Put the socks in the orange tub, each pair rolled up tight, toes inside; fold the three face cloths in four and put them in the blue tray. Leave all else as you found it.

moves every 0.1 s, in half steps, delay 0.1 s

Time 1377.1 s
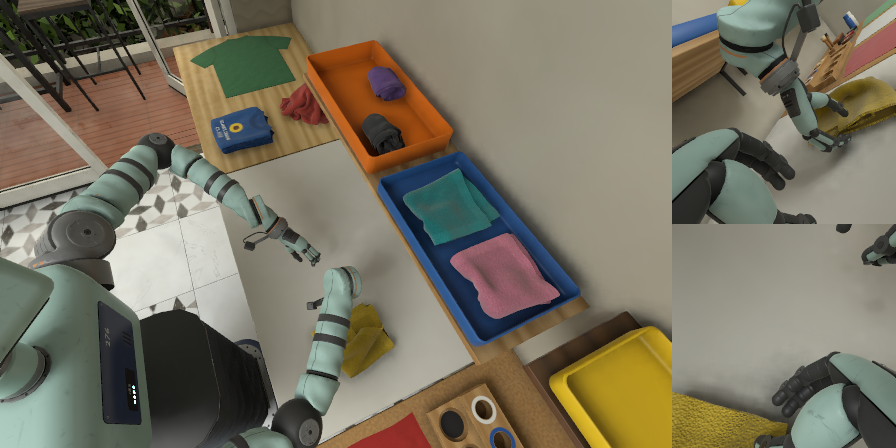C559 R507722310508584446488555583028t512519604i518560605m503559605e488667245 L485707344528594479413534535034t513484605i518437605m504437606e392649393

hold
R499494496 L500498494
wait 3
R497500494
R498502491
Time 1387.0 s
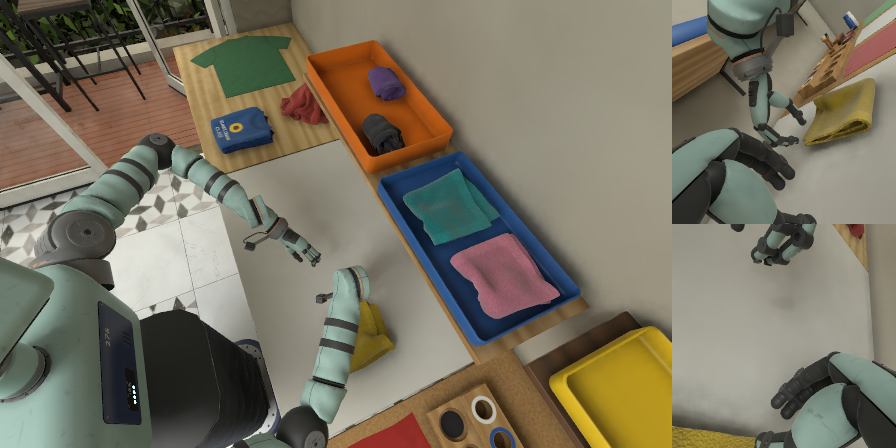C559 R520711321515595472510526596023t512521605i518557605m504557605e491665241 L486707344528594479413534535034t513484605i518437605m504437606e392649393

R488468487511524501500t500497500i500503500m500503500
R491470487510522502500
R493480490507512502500m500501500
hold
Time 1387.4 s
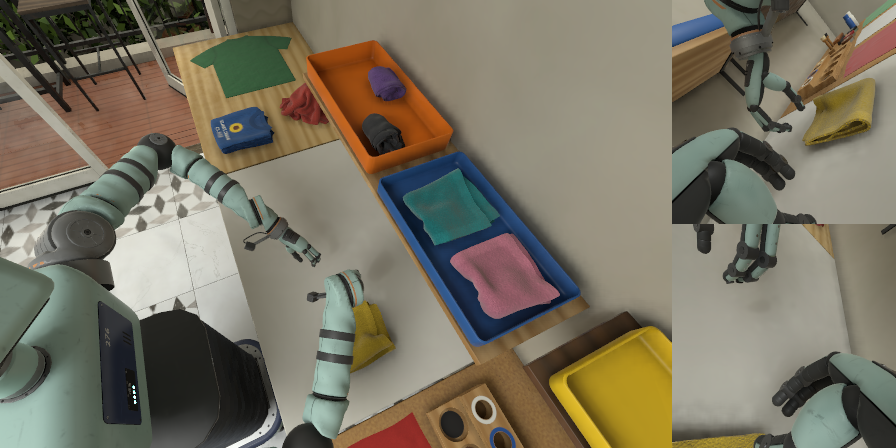C559 R517705319509597479527518594029t512519605i518560605m504560605e494666235 L486707344528594479413534535034t513484605i518437605m504437606e392649393

hold
hold
R496500484507508502500t501499500i500501500m500501500 L504500480497494500500t500501500i500499500
R496502469514516503500t501498500i500502500m500502500 L510502466496486501500t500502500m500499500
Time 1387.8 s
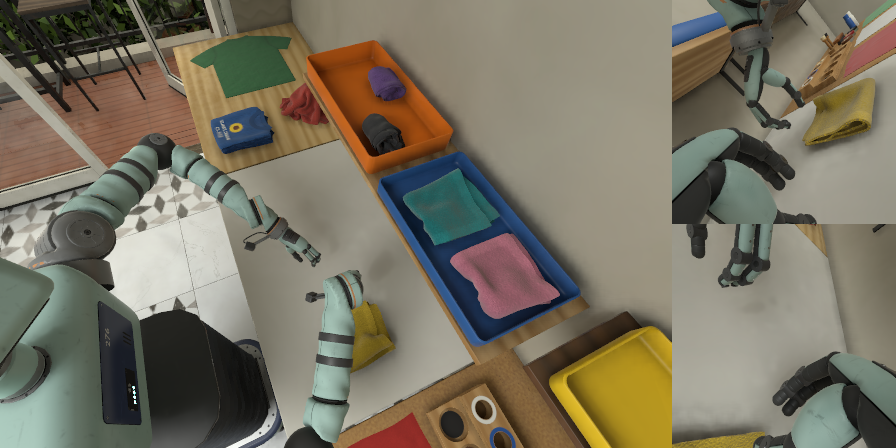C559 R517704319509597479528517594030t512518605i518561605m504561605e494666234 L486707344528594479413534535034t513484605i518437605m504437606e392649393

R498504459517520504500 L513502461493484501500
R498504459517520504500t500497500m500502500 L513502461493484501500t500502500i500498500m500498500
R495506462515520502500t500498500i500501500 L514502462494484500500
R496506463515520502500t500498500i500502500m500502500 L513504464494482500500
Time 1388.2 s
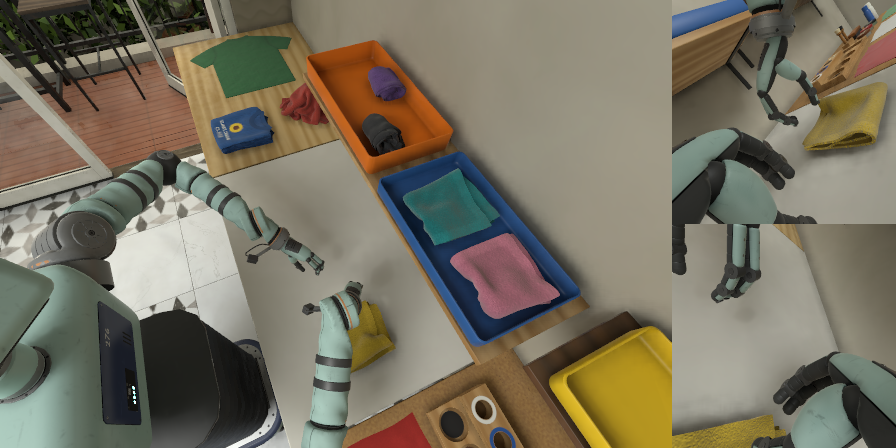C559 R516706312504599490541507591033t513517605i518563605m503563605e493672223 L488708336529593478409534523037t513485604i518436605m504436606e392662389

R496506463517518504500 L513504464493482501500t500501500
R496506463517518504500t500498500i500502500m500502500 L513502464494484503500t500502500i499499500m500499500
R496506463515520502500 L513502464494484503500
R495504462515520502500t500498500i500502500m500502500 L513502464493484501500t500502500i500498500m500498500
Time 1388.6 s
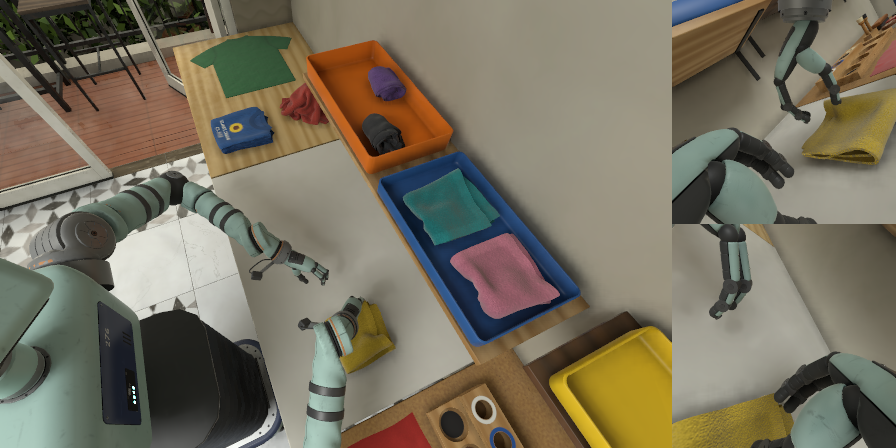C559 R515708305502600502554497584037t513515605i518564605m503565605e490678212 L492710329531592477406534510039t512487604i518435605m504435606e394675382

R495506462515518502500i500501500m500501500 L512504462493484501500
R496506463515518502500t500498500i500502500m500502500 L512504462494484500500t500502500i500498500m500498500
R496506463517520504500m500501500 L512504462494482500500
R495506464517520504500t500498500i500502500m500502500 L513502464494482503500
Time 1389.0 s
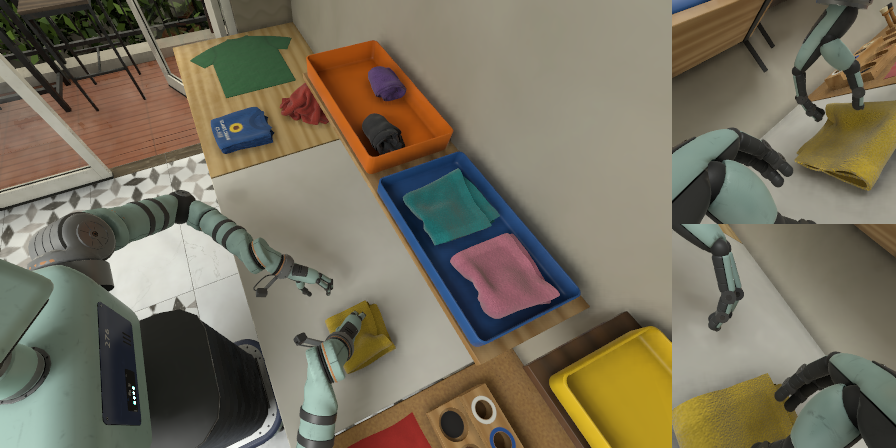C559 R515709297501599514566488575040t513513605i518566605m503566605e485684202 L495711321533591476406533496043t512488604i518433605m504433606e397685373

R495506464515518502500t500498500m500501500 L513502464494484503500i500499500
R496506463517518501500t500498500i500502500m500502500 L512504465493484501500t500501500i500498500m500498500
R495506464515520502500 L512504465493484501500
R495506464515520502500t500498500i500502500m500502500 L513502464493484501500t500502500e519524453
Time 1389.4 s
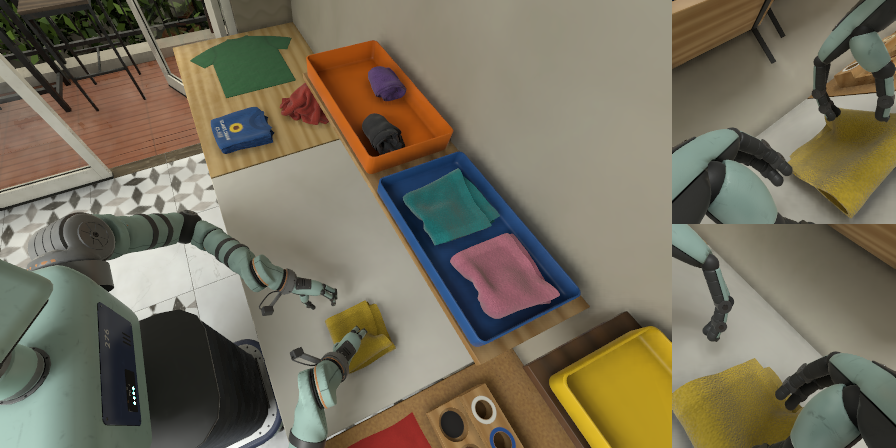C559 R514711289502596527576481562044t512511605i518568605m503568605e477690193 L498712313534591476406530482045t512489605i518432605m504432606e400693362

R495508464515520502500 L513502464493484501500i500499500
R495506464517520504500t500498500i500502500m500502500 L512502465494484500500t501502500i500499500m500499500
R495506464517520504500 L512504465496484501500i500499500
R494506467514518501500 L510502466494484503500
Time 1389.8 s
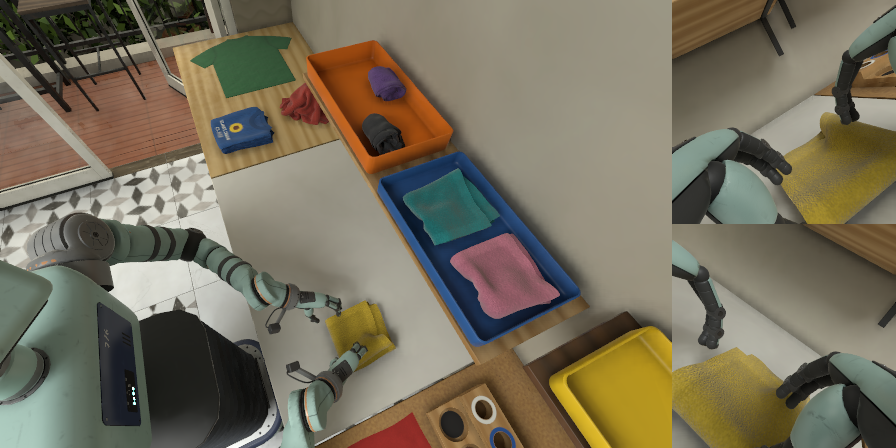C559 R513713282505592538585476547048t512509605i518570605m503570605e467694185 L501714305536590475409528469048t512491605i518430605m504430606e404699350

R495502480510510499500 L505500479496490501500
hold
hold
hold
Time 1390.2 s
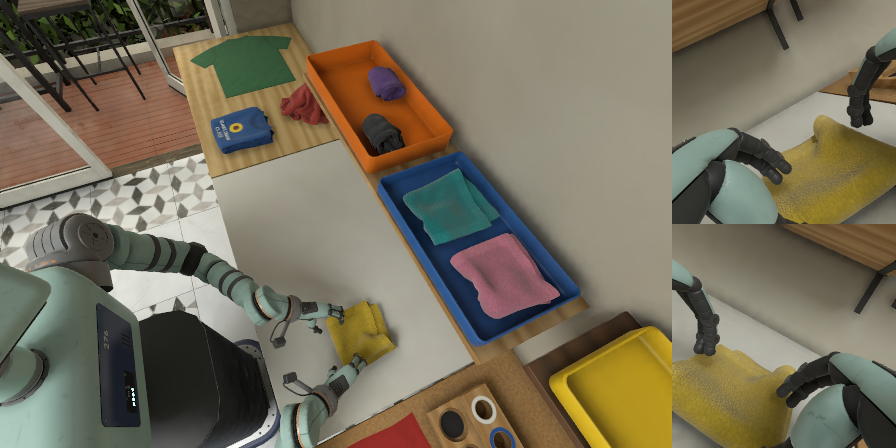C559 R513714277508589544589473538050t512509605i518571605m503571605e460696182 L503714300537590475411526462049t513492605i518430605m504430606e406701343

L499498501
R497498500
R497504500 L499504501
R498518504 L500516503
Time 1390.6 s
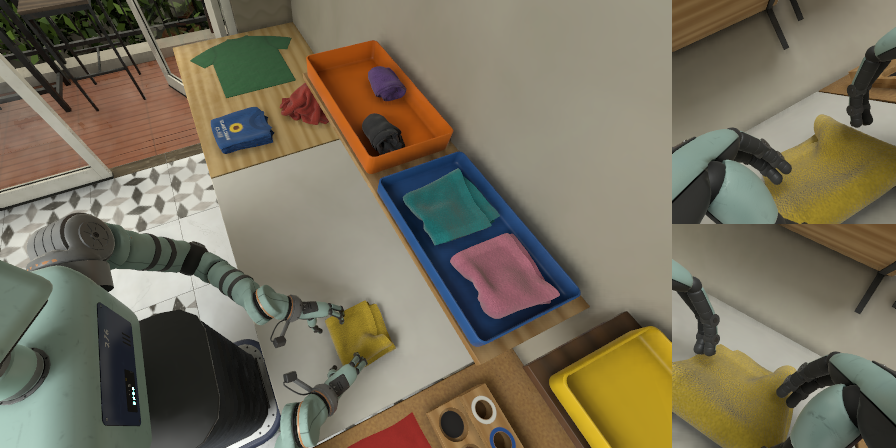C559 R513714278508589544589473538050t512509605i518571605m503571605e460697182 L503714301537590475411526462049t513492605i518430605m504430606e406701343

R500526506 L498524504
R500528506 L498526504
R498528504 L498528504e498498510
R498528504 L501528504
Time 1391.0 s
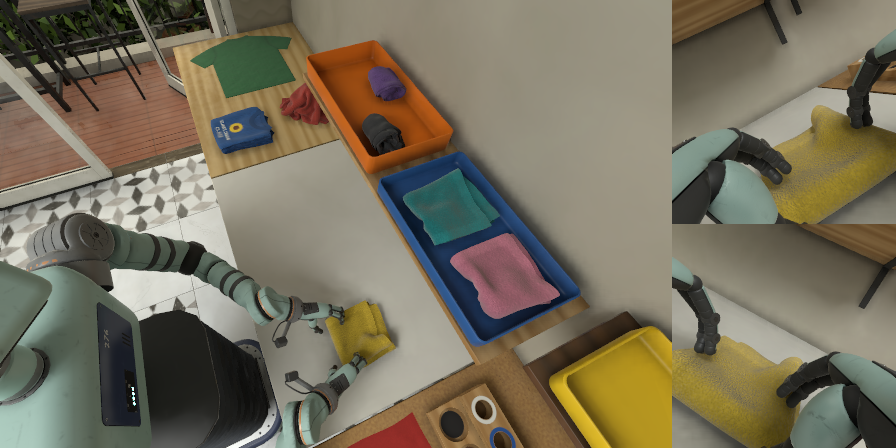C559 R513719279508589544589473538050t512508605i518571605m503571605e459698183 L503720301537590475411526462049t513492605i518430605m504430606e404702343

R500520503t501502500i500498500m500499500 L501520504501500499500t500497500i500502500m500501499
R503508503500500497500t501509500i500494500m500497500 L500508503502500496500t500492500i500505500m500503499
R503502503502500496500t500503500i500496500m500496500 L500502503502500496500t499499500i500501500m500501500
R503500503503500494500t500506500i500496500 L503502503503500494500t499493500i500504500m500503500
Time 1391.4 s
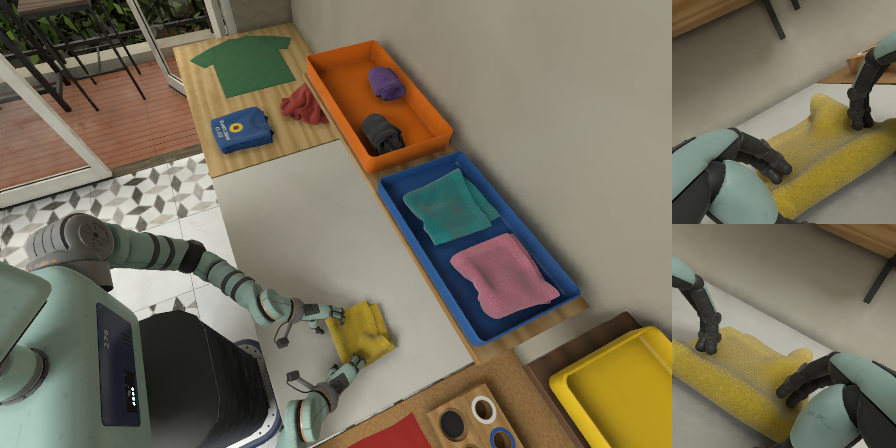C559 R513724279509589544588473538046t513511605i518569605m503570605e458699183 L503724302538589476412528462046t514490605i518432605m504431605e404701344

R504500502502500493500t500511498i500492499m500494499 L504502502503500494500t500488498i500508499m500506499
R504500502502500493500t501519496i500488498m500492499 L503502503503500494500t500480496i500513498m500508499
R501498501503500494500i500489498m500493499 L503500503502500493500i500511498m500508499
R501498501503500492500t499494501i500503501m500498501 L501498501503500492500i500508499m500508500
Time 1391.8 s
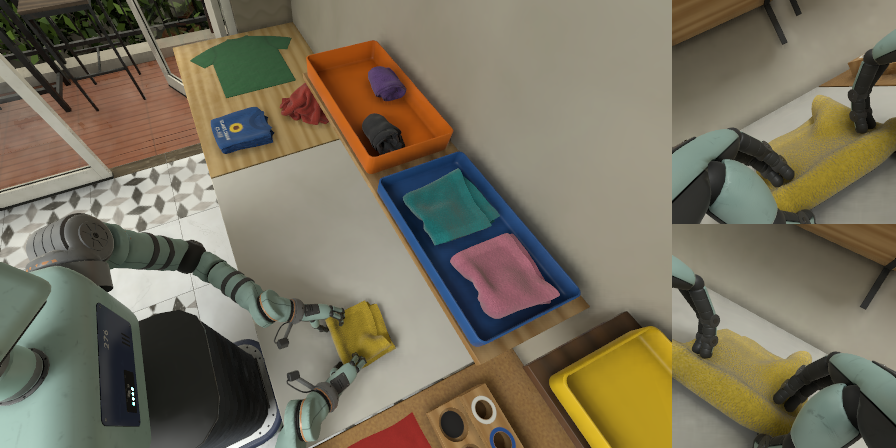C559 R514724280513588546587468538027t514523603i518560605m504564605e457699184 L504724303542588477413532463027t514477603i518440605m504435604e403702344

R500498500505500490500t498490503i500504502m500498501 L501498501505500490500t500493499i500507499m500508499
R500498500505500490500t499497501i500500501 L501498501505500490500t499498501i500504500m500505500
R503498503505502490500t500511498i500492498m500497499 L501500501505500490500t500494499i500506499m500506499
R503500503503502492500t501520494i499486496m500494498 L501500501503500492500t499498499i500505499
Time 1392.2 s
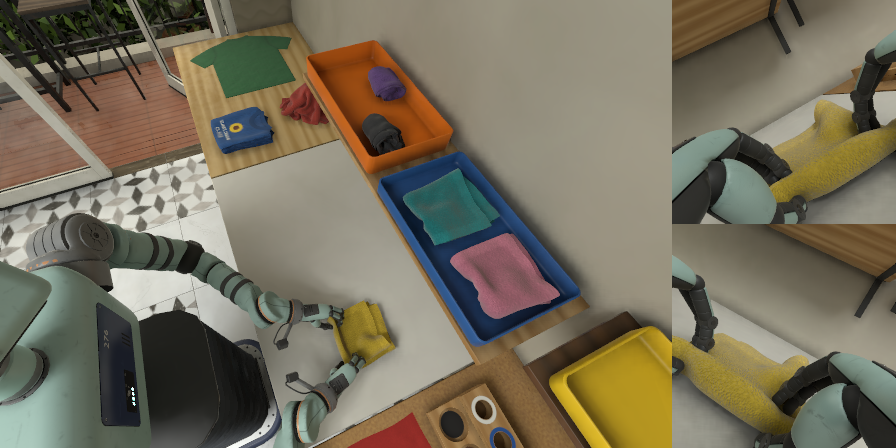C559 R515724280518585549585461537027t513520604i518560606m504561605e454700184 L505724303548586480415539464013t515469602i518446604m504442604e402702344

R504500502505500490500t501519494i499487496m500494498 L503500503503500489500t499497499m500505499
R503498503506500486500m500494499e489504499 L503500503505500487500t499500501i500503500
R501498501506500486500 L501502501506498486500t499494498i499507498m500505499
R501500499506500486500t501512496i500490497m500496499 L501502501508498485500t500487496i499511497m500507499
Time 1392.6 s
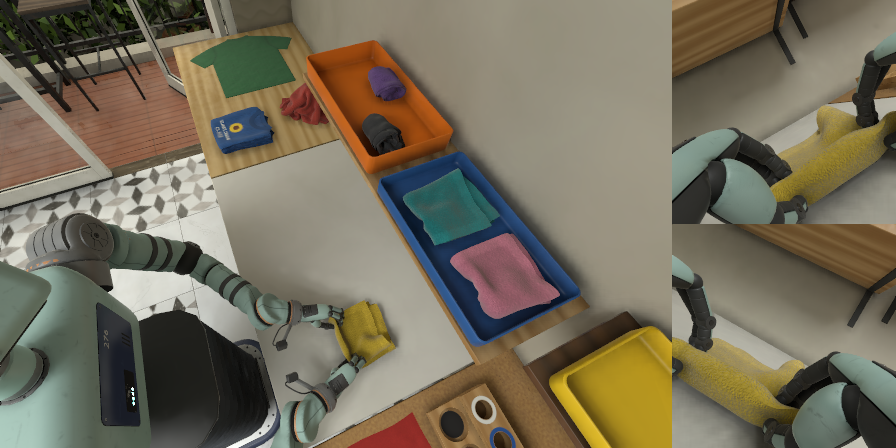C559 R516724281526582552581453534009t514533602i517553604m504557604e451702184 L506724303554582482418547465012t515470602i518446604m504444604e401703344

R503500500505500485500i500489497m500496499 L503500503508500485500t500486495i499511496m500507498
R503498503506500483500t501512496m500495499 L503500503506500486500i500511496m500507498
R501500501505500487500t500512495i500487496 L501502501503500489500i500512496m500507498
Rt500513495m500494498 L500500500502500493500t500488496
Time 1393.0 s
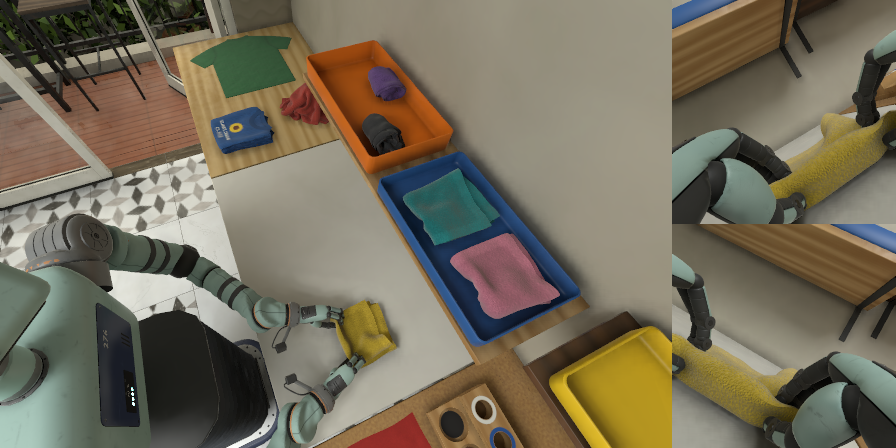C559 R517724281534576555575443532008t515534602i517553605m504556604e446704186 L507724304563576487424557468007t515467602i517447605m504447605e399704342

hold
Rt500512495m500495498 Lt499489496
Rt500511496i499488496 Lt499492497i499511497
Rt500509497i499489497m500496499 Lt499495498i499509497m500505498
Rt500512495i499487496m500495498 Lt499490496i499513496m500507498
Rt500514494i499486495m500494498 Lt500487495i500514495m500508497
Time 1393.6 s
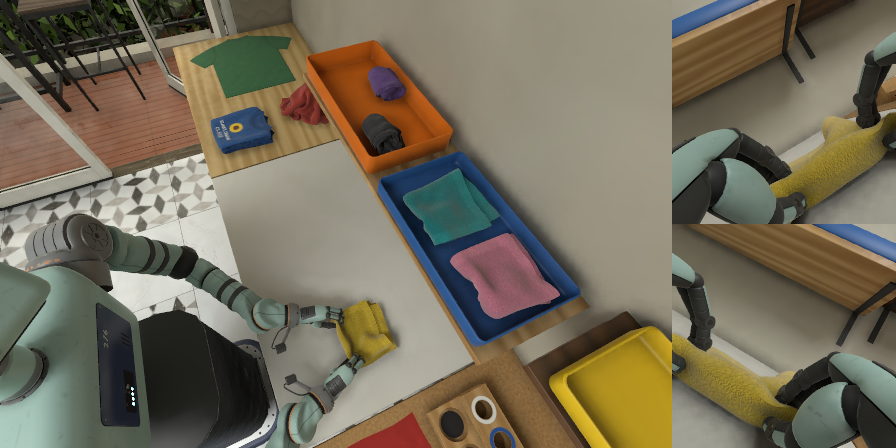C559 R517724281536575556574441532007t514534602i517553605m503555605e445704187 L507724304565575487426560468007t515467602i518447605m504448605e398704341

hold
Ri500486495 Li500514495
hold
hold
Lt500486494
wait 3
R500492500501500499500 L500496500
R500488500503500497500 L503490500501500499500
R500486503502500496500 L503488500502500496500m500508497
R500484503502500496500 L501486499502500496500e504498504
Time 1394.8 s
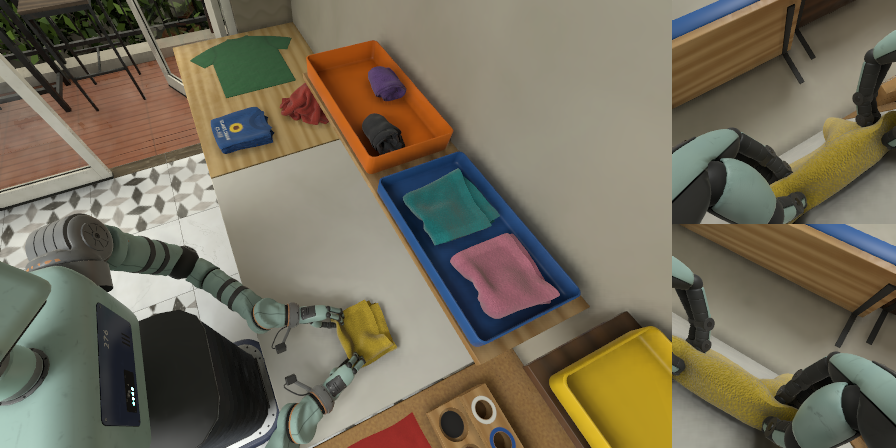C559 R517723281537574556573440531007t515534602i518553605m503554605e444705187 L507723304566574488426560469006t515466602i518447605m504448605e398704341

R499482501502500496500 L500484500502500496500e505496506
R499482501502500496500 L500484500502500496500
R501480501502500496500 L501480501502500496500i499515495
R504476502502500496500t500514494 L504474502502500496500
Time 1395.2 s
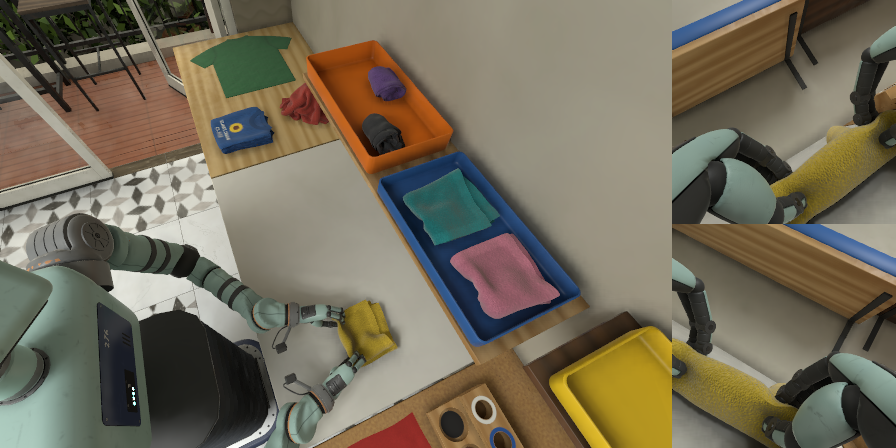C559 R518720281539572557572437531007t515534602i518553605m503554605e444705187 L508721304568573488428562470006t515467602i518447605m504449605e399704342

R506472503502500496500 L506472503503500494500
R506472503503500494500 L506472503502500493500m500507497
R506472503503500494500 L506472503t500485494
R504472504502500496500 L506472503502500496500
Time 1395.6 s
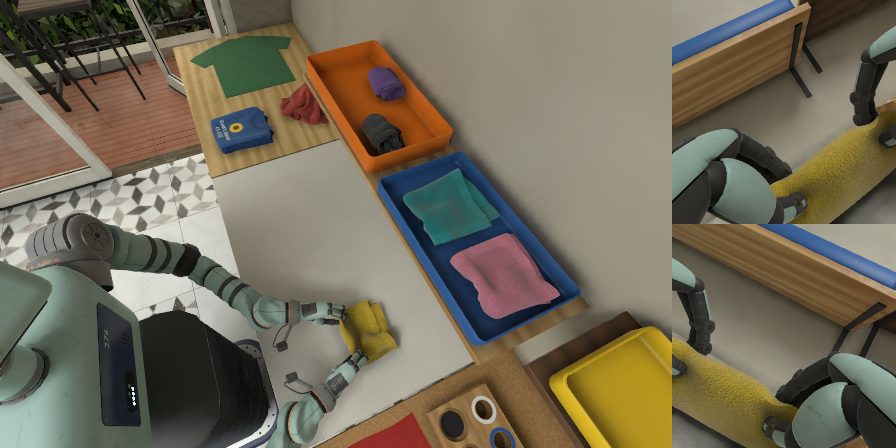C559 R519715282541570558570435530007t515534602i518553605m503554605e445704187 L510716304570570489430565471006t515467602i518448605m504449605e400703343

R505466506502500493500 L507466505503500494500
R510460508503500492500 L510460508503500492500e515492511
R512456508503500492500 L511456509505500490500m500508497e516490512
R512456508505500490500 L511456509505500490500i499515494e517492509
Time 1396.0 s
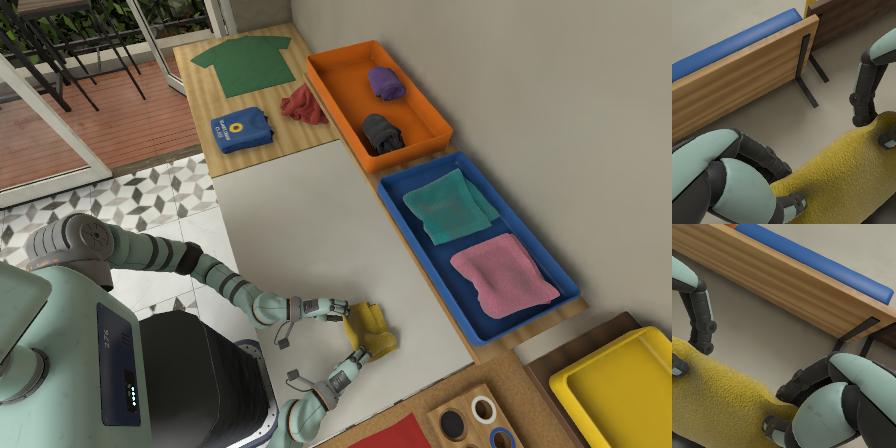C559 R521708283544567559567431528006t515534602i518553605m503554605e448704188 L512709306573567490433569472006t515467602i518448606m503449605e402702344

R511456509505500490500 L512456508505498490500e515492508
R511458509503500492500m501494498 L510460508503498492500
R507472505 L507474505
R500490500501500499500 L501490501500500497500
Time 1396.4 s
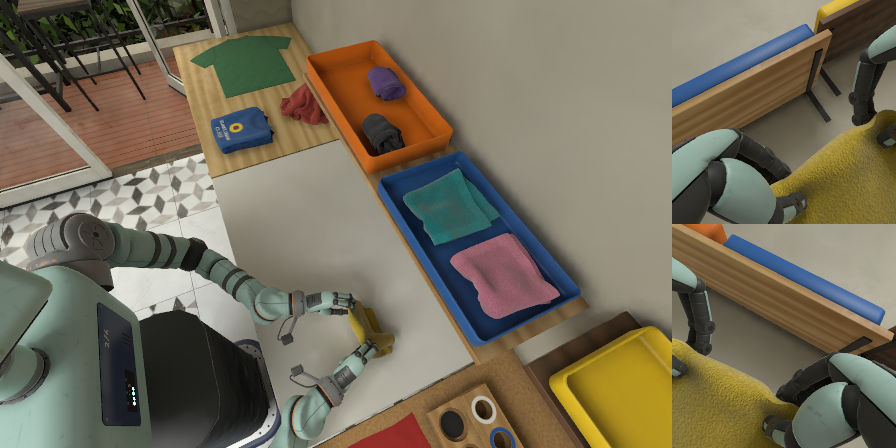C559 R524699285548563561562426527006t515535602i518553605m503554605e452703190 L515700307577563493438574473005t515467602i517448605m503450605e405700346

Ri499485495
hold
L497496500
Rt500514494
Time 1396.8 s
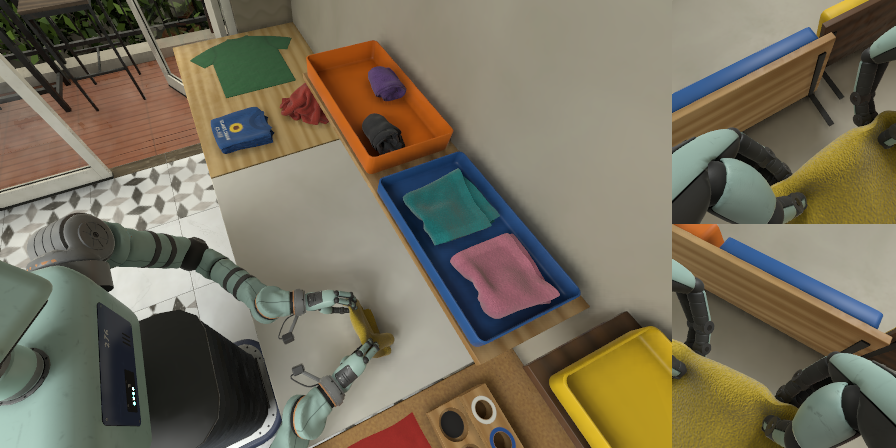C559 R525698285549562561562426526006t515534602i518553606m504553605e452703190 L515699308578562493438574473005t515467602i517448605m503450605e405700346

R499498501
R497498503
hold
hold
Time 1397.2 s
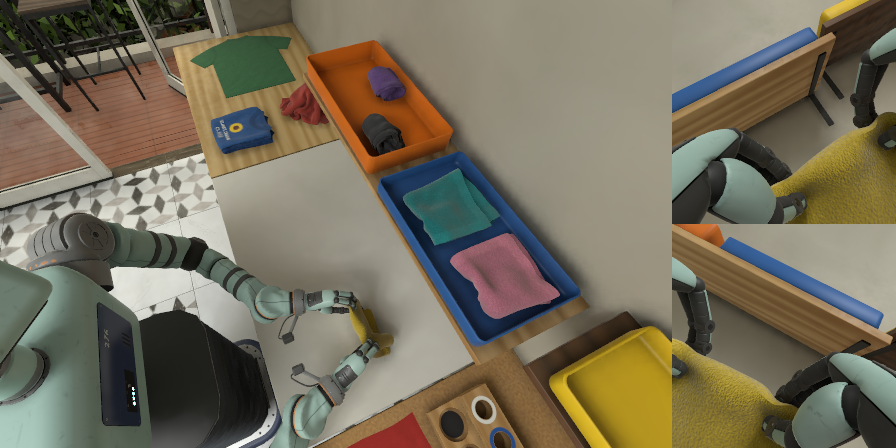C559 R525698286549562561562426526006t515534602i518553606m504553605e452703190 L515699308578562493438574473005t515467602i517448605m503450605e405700346

hold
hold
R499466501500500497500 L499466501500500497500
R498434504502500496500 L498434504503500494500
R500420506503500494500e540484499 L498422504503500494500e523484517
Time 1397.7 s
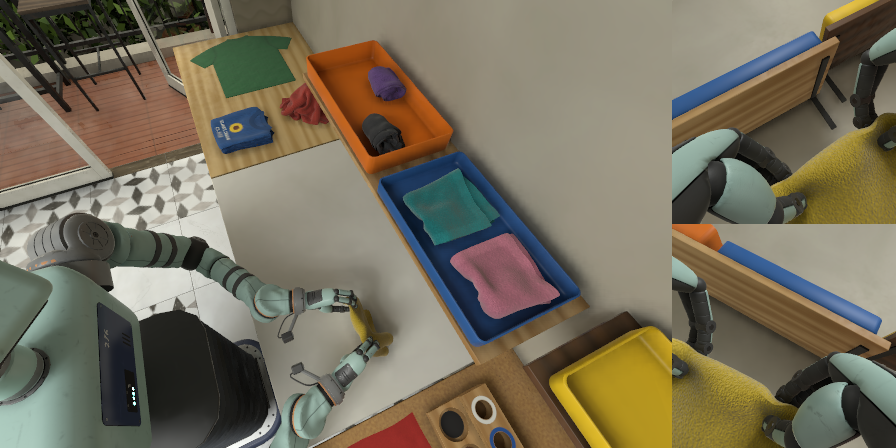C559 R525694286549561561561425526006t515534602i518553606m504553605e453703190 L515694308579561493439575474005t515467602i517448605m503450605e406700346

R500420506502500493500 L498420504503500494500e527482518
R498422504502500493500 L500422506502500493500e526482514
R498422504503500494500 L500422506502500493500
R497422503503500494500 L497420503503500494500
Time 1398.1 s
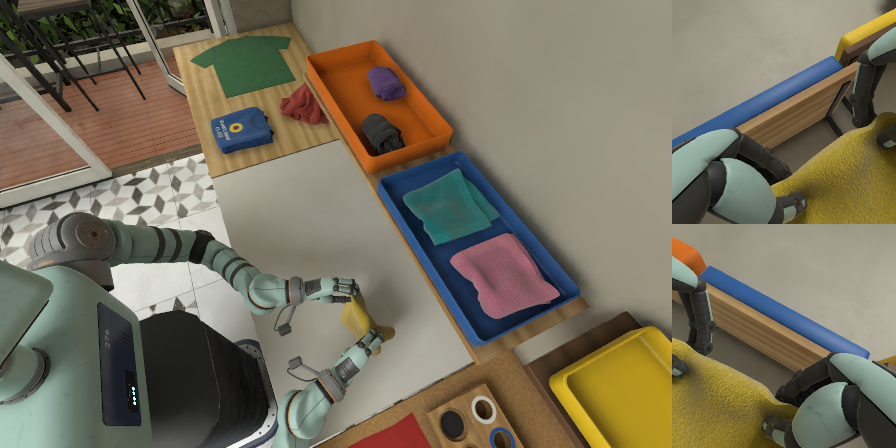C559 R525677287552558562558422525006t515534602i518553606m504553605e462699190 L516677309581558494443578475005t515467602i517448605m503450605e411696350

R496422504503500494500i499485494 L496422501502500496500
R496420504 L497422503502500496500e534478507
R496422504502500496500 L496422504502500496500t500485494e536474510
R497422503 L496422504502500496500e537474505
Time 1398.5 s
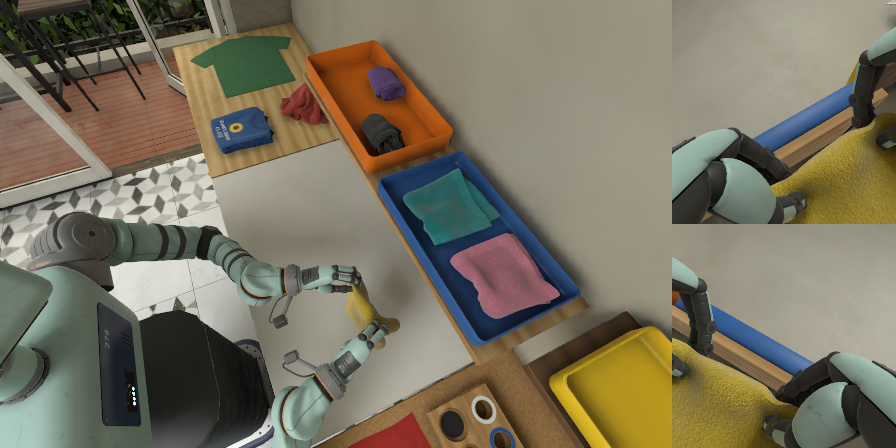C559 R525660288554556563555420523006t515535602i518553606m504553605e470695194 L515661310583556495445580477005t515466602i517448605m503450605e418692351

R496422504502500496500 L497422503e538474500
R496420504t500514494 L496420501500500497500e540470499
R496422504502500496500 L494422503502500496500i500516494e538470498
R496422504 L496422504e538468498
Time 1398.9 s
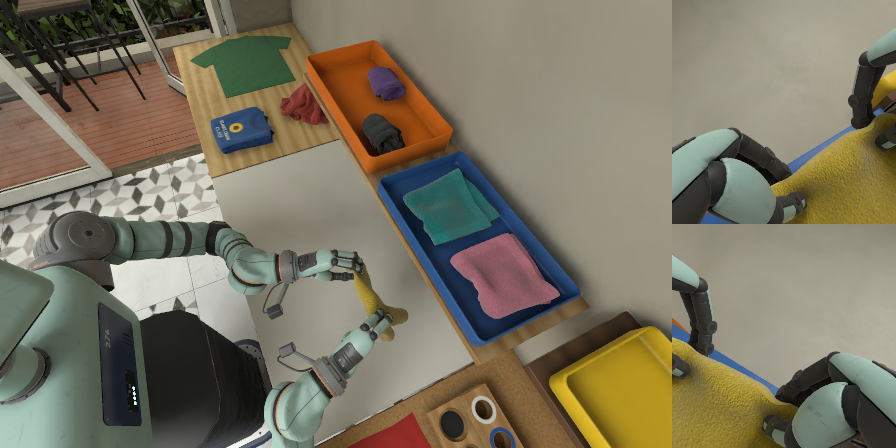C559 R525643289555554564554419523006t515535602i518553606m504553605e479689200 L515644310584554495446581477005t515466603i517448605m503450605e426686351

R494422503503500497500 L496422504502498496500e540464496
R494420503502500496500 L496420504
R496422504502500496500e540452529 L497422503502500496500
R500426506502500496500 L500426503502500496500
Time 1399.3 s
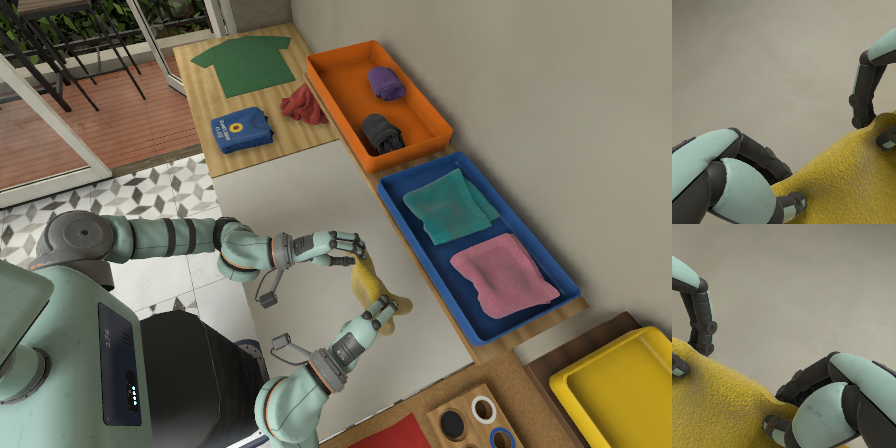C559 R524627290556552564552417522006t515535602i518553606m504553605e488681207 L515627311585553496448582478005t515466603i517448606m503449605e435679350

R503428506502500496500 L503428506500500494500
R504428507503500494500 L502430509502500493500e529454506
R504428507503500494500 L502430509503500494500e528452507
R502430509502500496500 L504430510503500494500e527450503
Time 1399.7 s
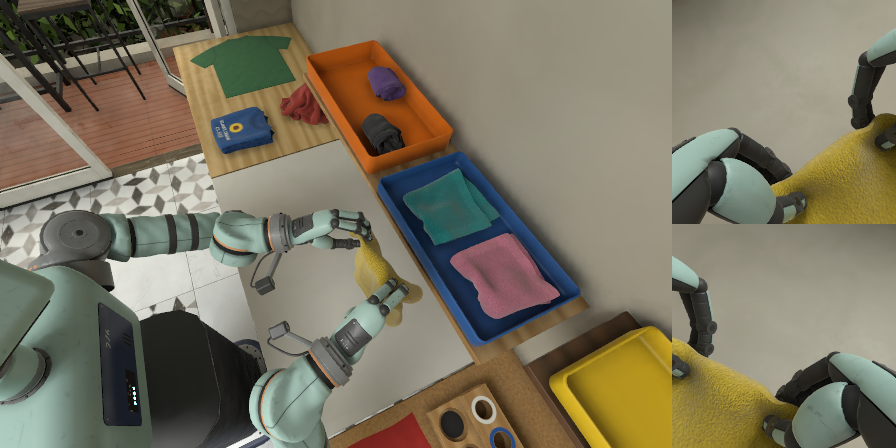C559 R526612291557550565549416521006t515535602i518553606m504553605e495670213 L516612313587550497451584479005t515466603i517448606m503449605e442669349

R505430509503500494500 L505430509502500493500e524450503
R515436511505500493500 L514436512502500493500e518452508
R525444515503500494500 L525444515502500493500
R530446518502500493500 L532446520502500493500
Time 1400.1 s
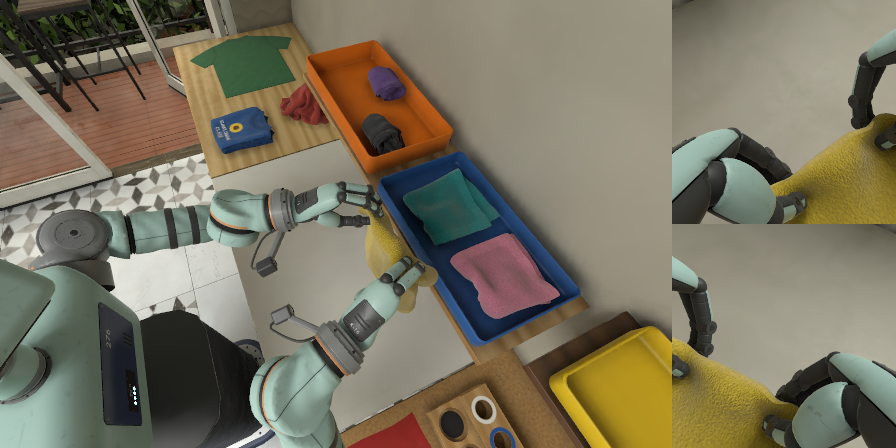C559 R529598293559547566546414520006t515535602i518553606m504553605e500660219 L519598315588547497454586480005t515466603i517448606m503449605e448659350

R534450520503500492500 L534450520503500492500
R543462523503500492500 L543460523503500492500
R553472525505500493500 L551472526503498492500t500485494
R557476527505500493500 L555478528503500492500
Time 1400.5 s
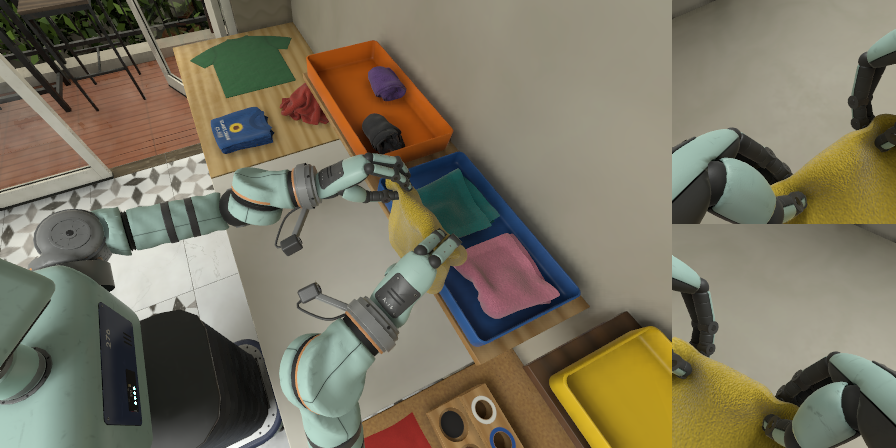C559 R538589299561543567542411518005t515535602i518553606m504553605e503651221 L529589320591542498458589482005t516466602i517448606m503449605e450650352

R558480528503500492500 L557482530503500494500
R561492528 L561490531503500494500
R567502529503500494500 L567502531e503476503
R569508529 L569508532500500494500e506474497
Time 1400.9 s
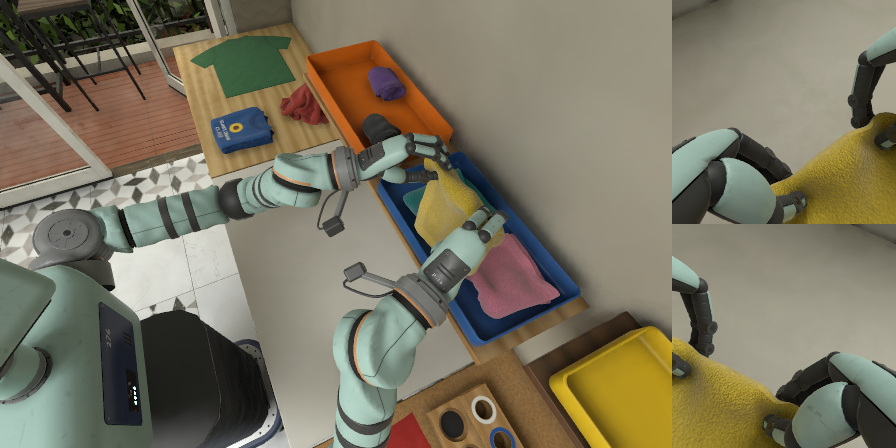C559 R552586305563539568538409517005t516535602i518553606m504554605e504646224 L543586327592539499461591484005t516466603i517448606m503449605e451644353

R568508530502502496500 L569508532
R569508532502502496500 L567508531502500496500
R569508532502500496500 L568508530503500494500
R568508530503500497500 L568508530
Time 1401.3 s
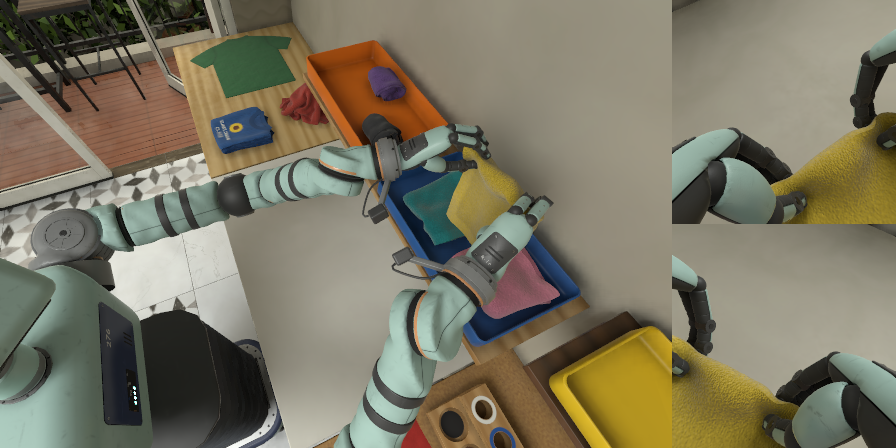C559 R569588312564537568536408516005t516535602i518553606m504554605e504641228 L560588334593536499464592485005t516466603i517448606m503449605e453637351

R562506527503500497500 L562508527502500496500
R537502517 L536504516
hold
hold
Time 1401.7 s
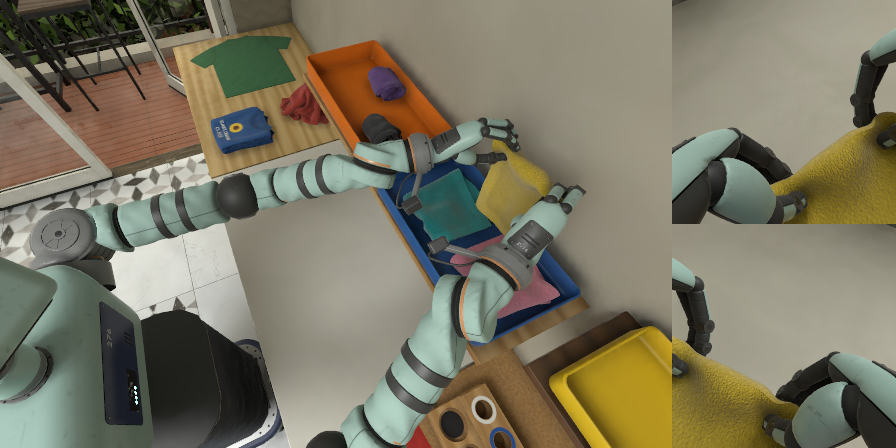C559 R581590317564535568535407515005t516535602i518553606m504554605e503633234 L571590339594534499466593486005t516466603i517448606m503449605e456629345

hold
L496498498
hold
hold
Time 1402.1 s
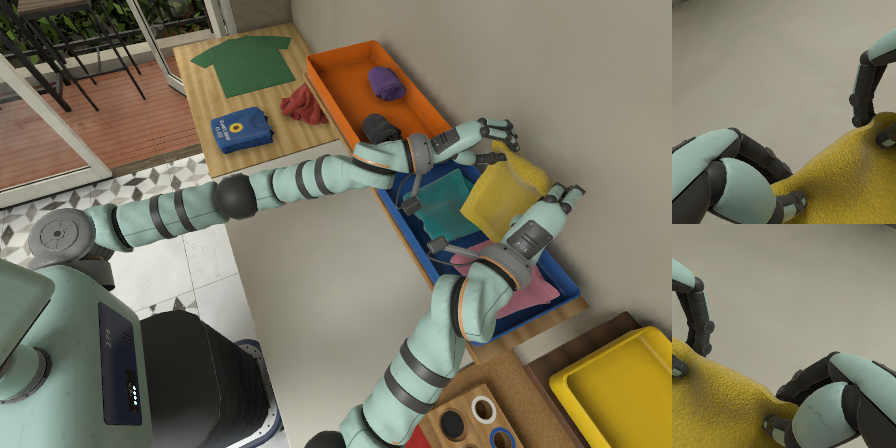C559 R580590316564535568535407515005t516535602i518553606m504554605e503633234 L571590338594534499466593485005t516466603i517448606m503449605e456629344

hold
hold
hold
hold
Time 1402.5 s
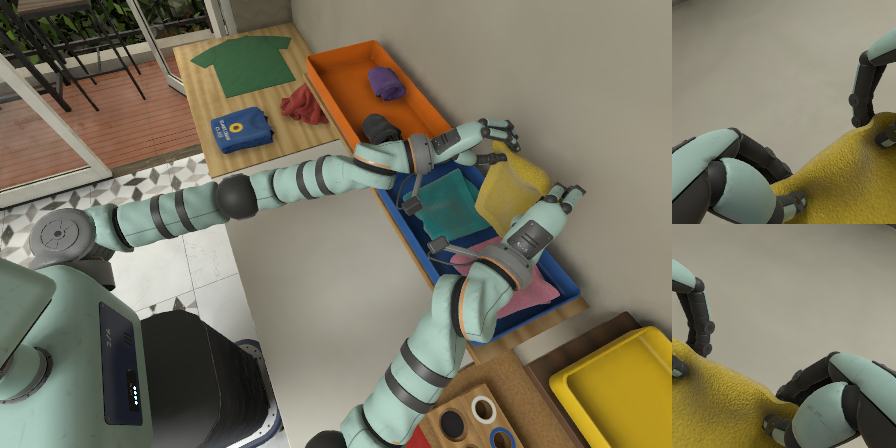C559 R580590316564535568535407515005t516535602i518553606m504554605e503633234 L571590338594534499466593485005t516466603i517448606m503449605e456629344

hold
hold
hold
hold
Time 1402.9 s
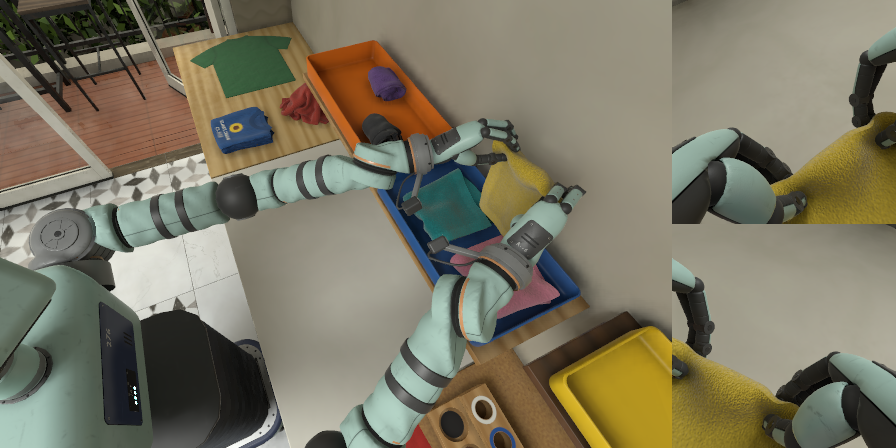C559 R580590316564535568535407515005t516535602i518553606m504554605e503633234 L571590338594534499466593485005t516466603i517448606m503449605e456629344

hold
hold
hold
hold
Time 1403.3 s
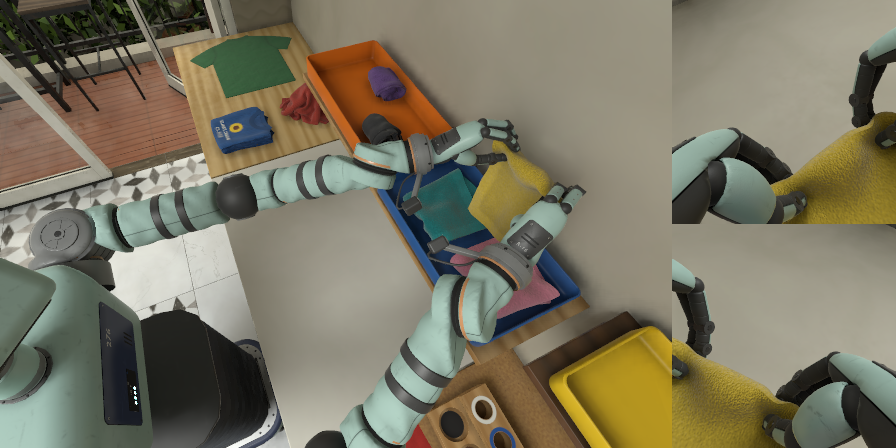C559 R580590316564535568535407515005t516535602i518553606m504554605e503633234 L571590338594534499466593485005t516466603i517448606m503449605e456629344

hold
hold
hold
hold
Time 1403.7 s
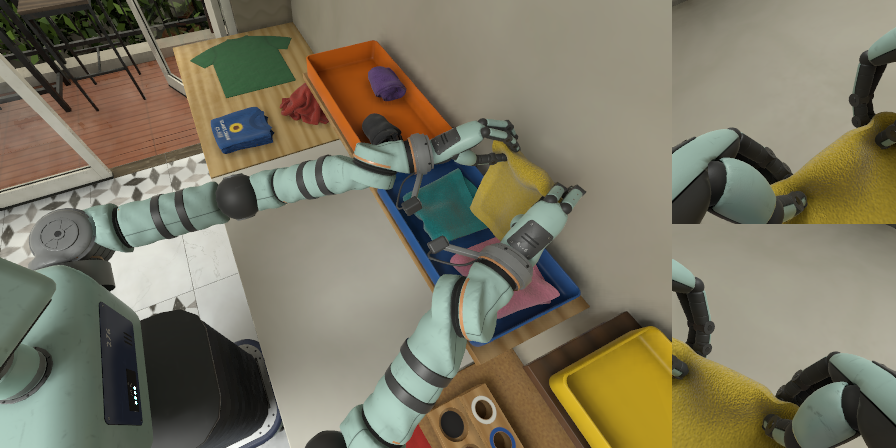C559 R580590316564535568535407515005t516535602i518553606m504554605e503633234 L571590338594534499466593485005t516466603i517448606m503449605e456629344

hold
hold
hold
hold
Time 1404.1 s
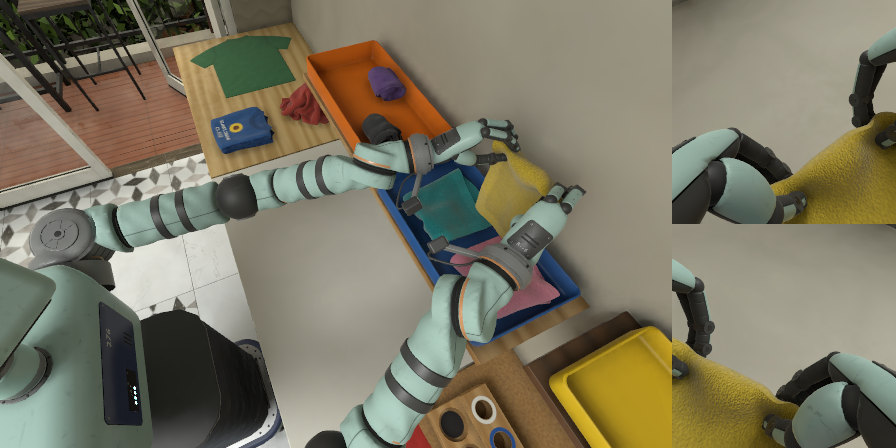C559 R580590316564535568535407515005t516535602i518553606m504554605e503633234 L571590338594534499466593485005t516466603i517448606m503449605e456629344

hold
hold
hold
hold
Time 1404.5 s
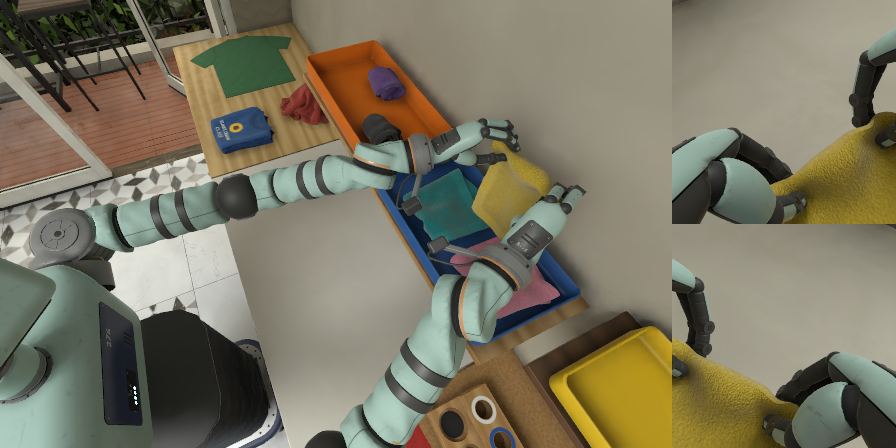C559 R580590316564535568535407515005t516535602i518553606m504554605e503633234 L571590338594534499466593485005t516466603i517448606m503449605e456629344

hold
hold
hold
hold
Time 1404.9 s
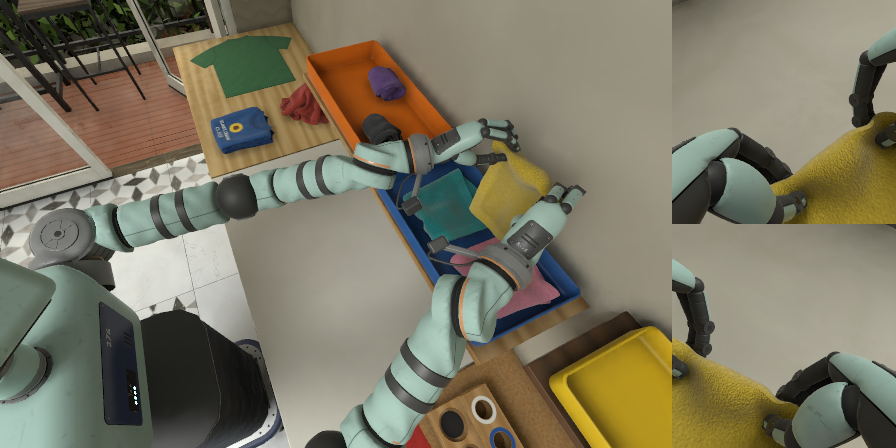C559 R580590316564535568535407515005t516535602i518553606m504554605e503633234 L571590338594534499466593485005t516466603i517448606m503449605e456629344

hold
hold
hold
hold
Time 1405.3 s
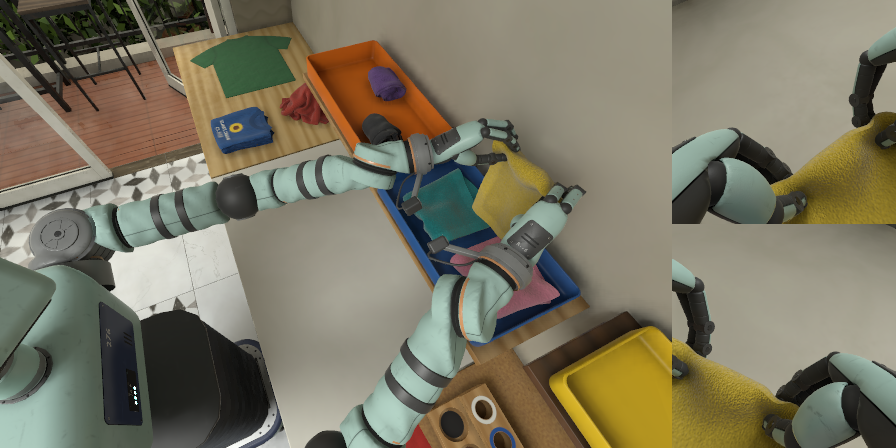C559 R580590316564535568535407515005t516535602i518553606m504554605e503633234 L571590338594534499466593485005t516466603i517448606m503449605e456629344

hold
hold
hold
hold
